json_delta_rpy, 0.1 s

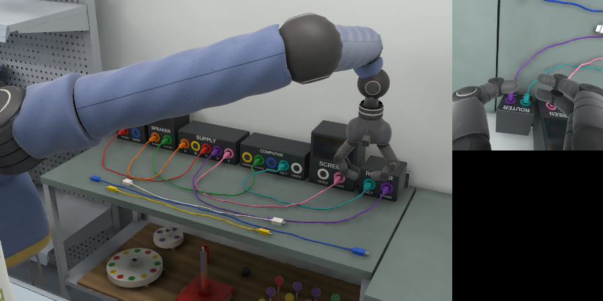R 845 -582 116, 2 1 -100, -32 95 0, 31, tips 0 -27 158, 15 26 160, -15 26 160. Base. Camera -396 -1181 824, 68 60 -42, 65 -76 -2

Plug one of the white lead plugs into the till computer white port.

{"arm": {"position": {"x": -9.1, "y": 21.2, "z": -0.3}, "rotation": {"roll": 0.0, "pitch": 0.0, "yaw": 2.4}}}
